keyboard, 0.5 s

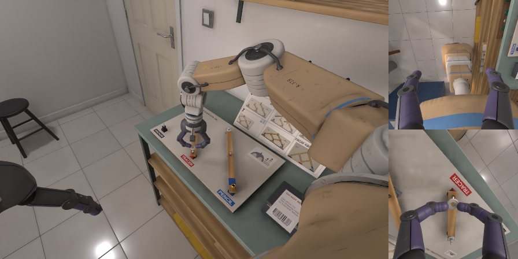R -4 560 510, -2 100 0, -100 -2 9, 14, tips 0 -17 130, 0 14 131. L -209 284 87, 0 100 -1, 76 0 65, 126, tips 0 75 146, 0 -74 147. Base. Head -40 42. Camera 634, 0 67 74, 100 0 0

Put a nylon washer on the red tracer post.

R> f23 x14
